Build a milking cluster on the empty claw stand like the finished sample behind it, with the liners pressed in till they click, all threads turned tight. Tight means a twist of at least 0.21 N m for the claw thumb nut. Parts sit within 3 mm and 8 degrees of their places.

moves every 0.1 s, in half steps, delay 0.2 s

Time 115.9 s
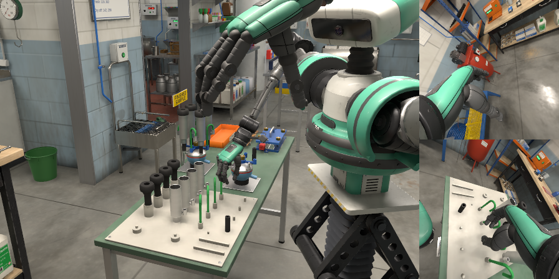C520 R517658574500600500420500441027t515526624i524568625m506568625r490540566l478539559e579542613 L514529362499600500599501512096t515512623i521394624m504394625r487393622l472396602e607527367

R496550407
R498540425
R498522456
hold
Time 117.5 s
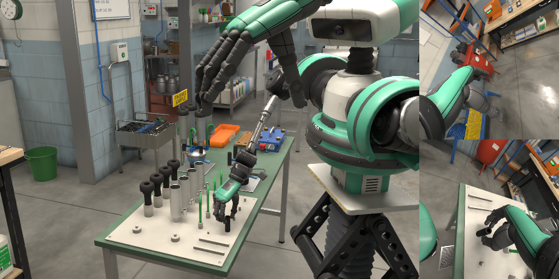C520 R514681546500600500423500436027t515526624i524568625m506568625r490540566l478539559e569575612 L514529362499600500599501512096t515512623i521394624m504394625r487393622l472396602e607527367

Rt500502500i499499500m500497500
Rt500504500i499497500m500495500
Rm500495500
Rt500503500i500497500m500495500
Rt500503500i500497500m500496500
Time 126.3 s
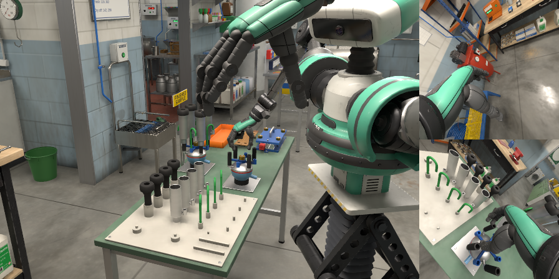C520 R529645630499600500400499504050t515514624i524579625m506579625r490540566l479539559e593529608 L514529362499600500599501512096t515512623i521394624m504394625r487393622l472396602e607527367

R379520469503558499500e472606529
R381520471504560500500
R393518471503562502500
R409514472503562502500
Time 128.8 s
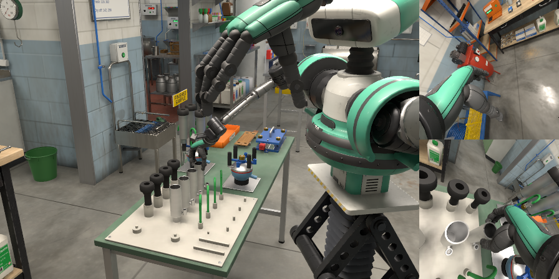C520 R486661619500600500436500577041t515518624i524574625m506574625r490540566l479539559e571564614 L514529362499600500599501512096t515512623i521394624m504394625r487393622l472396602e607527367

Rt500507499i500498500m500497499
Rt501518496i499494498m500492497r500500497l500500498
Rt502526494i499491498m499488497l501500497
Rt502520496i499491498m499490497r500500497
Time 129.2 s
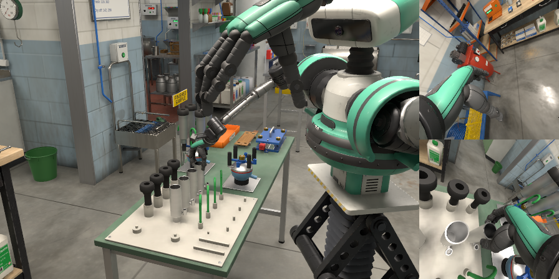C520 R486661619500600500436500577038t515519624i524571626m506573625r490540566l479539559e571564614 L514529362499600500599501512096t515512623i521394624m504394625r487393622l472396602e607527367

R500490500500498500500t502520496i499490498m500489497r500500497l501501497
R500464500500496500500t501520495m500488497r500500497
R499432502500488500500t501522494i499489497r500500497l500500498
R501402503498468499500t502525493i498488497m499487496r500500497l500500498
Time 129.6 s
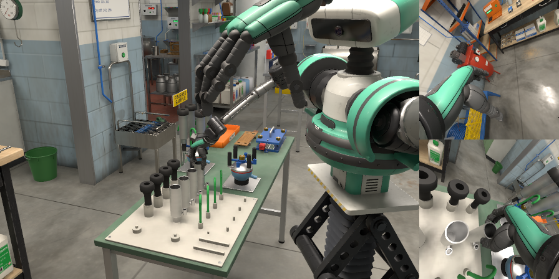C520 R486660619500600500435500576036t515521624i524571625m506572625r490540562l479540555e571564614 L514529362499600500599501512096t515512623i521394624m504394625r487393622l472396602e607527367

R504384505498452499500t502528492i498487497m500485495l500500498
R514372516498446499500r500501497l500501498
R525372531500450500500e581452493
R545384548500456500500l500501499e582454487
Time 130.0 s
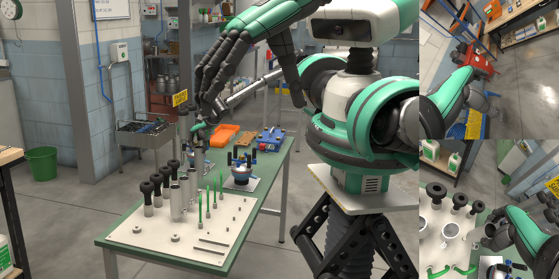C520 R487639620500600500419500558035t515521624i524571625m506572625r490540559l479540553e582556615 L514529362499600500599501512096t515512623i521394624m504394625r487393622l472396602e607527367

R566404564498464499500r499501499l500501499e583464482
R582428579498470499500
R591452588499474502500
R597478594499474502500r500502499
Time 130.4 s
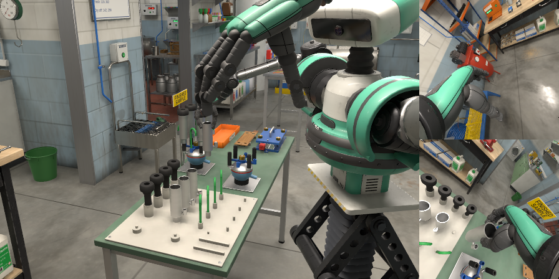C520 R498617631501600501405501532035t515521624i524571625m507572625r490541557l478541551e599546612 L514529362499600500599501512096t515512623i521394624m504394625r487393622l472396602e607527367

R597496594500468500500
R590514589499460497500
R576522578500450500500
R551522557500434500500
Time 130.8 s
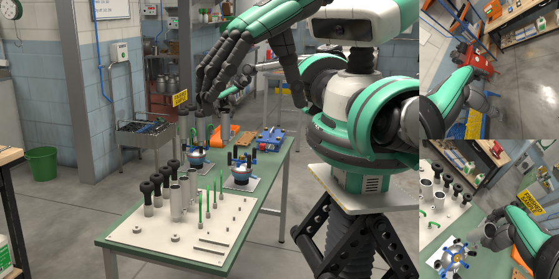C520 R518614650500600501401500512035t515521624i524571625m507572625r490543556l478542551e612548609 L514529362499600500599501512096t515512623i521394624m504394625r487393622l472396602e607527367

R528514535501432498500
R510506514503458499500
hold
R501496498501498498500
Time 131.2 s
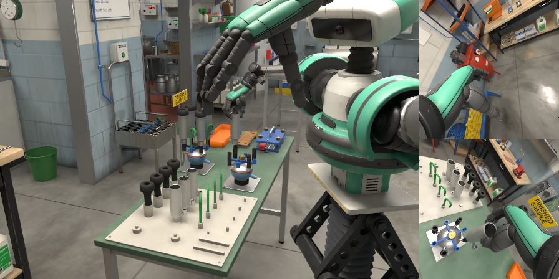C520 R527618661500600501405500470035t515521624i524570625m507572625r490543556l478542551e608559612 L514529362499600500599501512096t515512623i521394624m504394625r487393622l472396602e607527367

hold
hold
hold
R500502500502502501500t504528492
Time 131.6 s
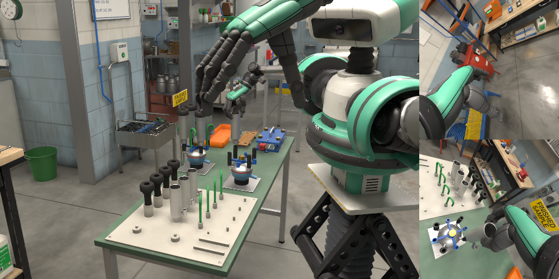C520 R528618661500600502406500467035t515521624i524570625m507572625r490543556l478542551e606559612 L514529362499600500599501512096t515512623i521394624m504394625r487393622l472396602e607527367

R501504498
R504504498501504503500
R504502498502504504500
R503502499503504502500
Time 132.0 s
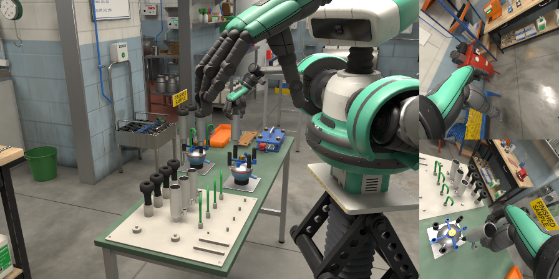C520 R527619661499600502405500468035t516521624i524571625m507572625r490543556l478542551e607559612 L514529362499600500599501512096t515512623i521394624m504394625r487393622l472396602e607527367

R503504499502504501500
R502506501
R500508500
R499508497
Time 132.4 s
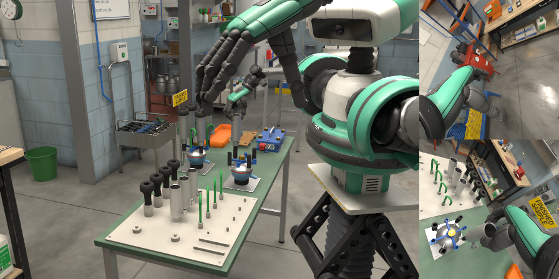C520 R528620661498600504404499471035t516521624i524571625m507572625r490543556l478542551e609560611 L514529362499600500599501512096t515512623i521394624m504394625r487393622l472396602e608527367

R501508498
R501508498t501528492
R501508498
R501508498
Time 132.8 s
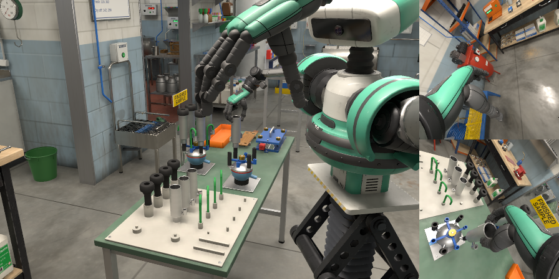C520 R528622661498600504404499471035t516521624i524571625m507572625r490543556l478542551e609560611 L514529362499600500599501512096t515512623i521394624m504394625r487393622l472396602e607527367

R501508498
R501508498
R500508500
R500508500
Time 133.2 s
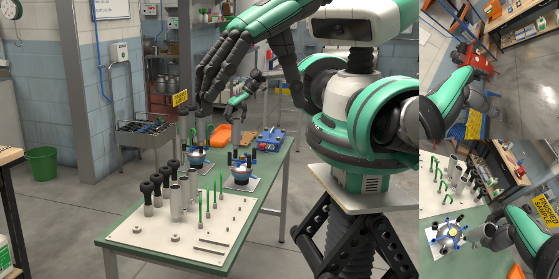C520 R528624661498600504404499471035t515521624i524570625m507572625r490543556l478542551e609561611 L514529362499600500599501512096t515512623i521394624m504394625r487393622l472396602e608527367

R500506500
R499502502
hold
R499502502
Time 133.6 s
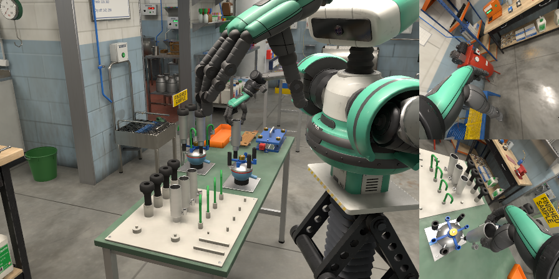C520 R528626661498600504404499471035t515521624i524570625m507572625r490543556l478542551e609561611 L514529362499600500599501512096t515512623i521394624m504394625r487393622l472396602e607527367

hold
hold
R500498500
hold
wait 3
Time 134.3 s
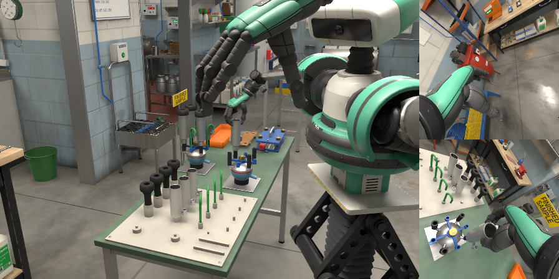C520 R528626661498600504404499471035t515521624i524570625m507572625r490543556l478542551e608561611 L514529362499600500599501512096t515512623i521394624m504394625r487393622l472396602e607527367

R500500500t501515497i499494499m499492498
Rt499500500i500499500m500499500
Rt500499500i500501500m500501500
Rt500499500i500502500m501502500
Rt500499500i500502500m500502500
Rt500498500i500503500m500503500
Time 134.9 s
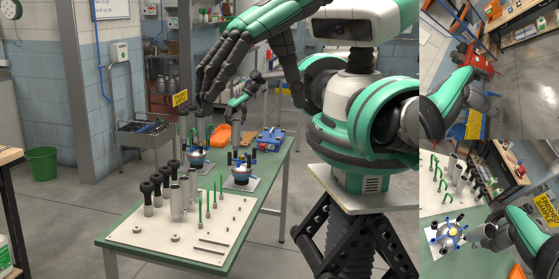C520 R528626661498600504404499471039t515518625i524571625m507573626r490543556l478542551e608561611 L514529362499600500599501512096t515512623i521394624m504394625r487393622l472396602e608527367

Rt500495500i500506500m500506500r500498504l500499503
Rt500496500m500504500r500499504
Rt500498500r500498507l501498506
hold
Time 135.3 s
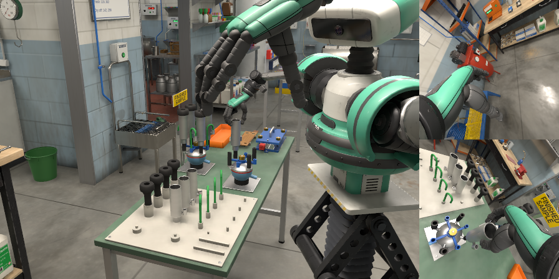C520 R528626661498600504404499471045t515516625i524576625m507577626r490542557l478541552e608561611 L514529362499600500599501512096t515512623i521394624m504394625r487393622l472396602e607527367

Ri500501500r500499505l500500503
R500498500r500500502l500500502
R500486500r500500502
R500470500
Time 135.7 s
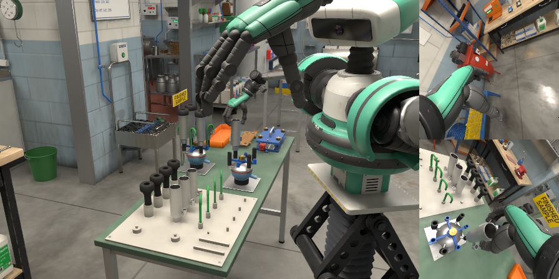C520 R528626661498600504404499471050t515514625i524579625m507579626r490540564l479539558e608561611 L514529362499600500599501512096t515512623i521394624m504394625r487393622l472396602e608527367

R499446497500498500500l500500501
R498424496500494500500
R481420478500486500500
R455436447498480499500
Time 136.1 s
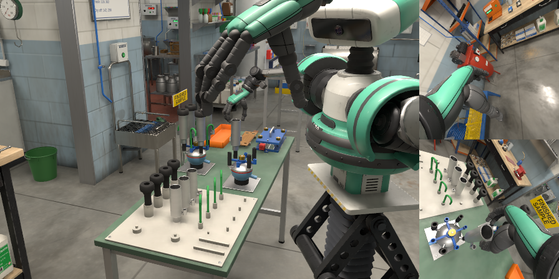C520 R528620661498600504404499471050t515514625i524579625m507579626r490540566l478539559e609560611 L514529362499600500599501512096t515512623i521394624m504394625r487393622l472396602e607527367

R434474422497476498500
R426518409498476499500
R422552407498476499500
R426566409498478499500
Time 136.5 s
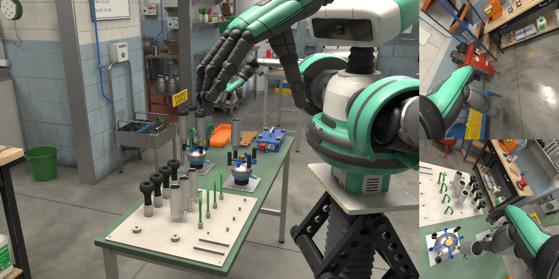C520 R520607651498600503409499459050t515514625i524579625m507579626r490540566l478539560e607557612 L514529362499600500599501512096t515512623i521394624m504394625r487393622l472396602e608527367

R431572412498478499500
R434578414498476499500
R435582417498474499500
R435584417498474499500
